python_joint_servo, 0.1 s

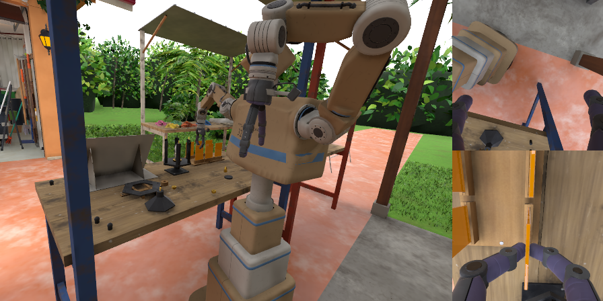R joints 29 117 -105 71 -20 41 -35, -36 -759 136, 0 0 -100, -25 97 0, 0, tips 0 -8 145, 0 7 146. L joints 156 34 -122 110 -83 51 9, 315 284 410, 0 0 -100, 82 57 0, 126, tips 0 75 146, 0 -74 147. Torso joints 543. Base. Camera 640 673 515, -52 -82 -24, -85 52 9
right.servo_j([0.506, 2.034, -1.830, 1.236, -0.350, 0.717, -0.607])
right.gripper.move(0.000)
right.move_thumb(0.000, -0.008, 0.145)
right.move_index(0.000, 0.007, 0.146)
left.servo_j([2.716, 0.592, -2.132, 1.922, -1.457, 0.885, 0.152])
left.gripper.move(0.126)
left.move_thumb(0.000, 0.075, 0.146)
left.move_index(0.000, -0.074, 0.147)
torso.move(0.543)
base.move(0.000, 0.000, 0.000)

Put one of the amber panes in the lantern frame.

right.servo_j([0.501, 2.038, -1.822, 1.241, -0.353, 0.716, -0.606])
right.move_thumb(0.000, 0.016, 0.131)
right.move_index(0.000, -0.027, 0.123)
